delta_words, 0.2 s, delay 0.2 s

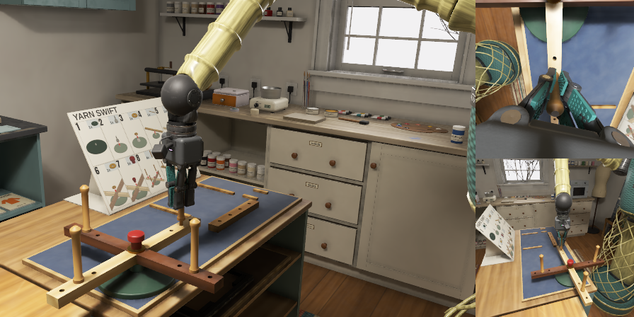R -111 384 969, 0 100 0, -66 0 75, 8. Base. Camera 525, 1 28 96, 100 -4 0

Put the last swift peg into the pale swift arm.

R down 8 close 8 B500500500
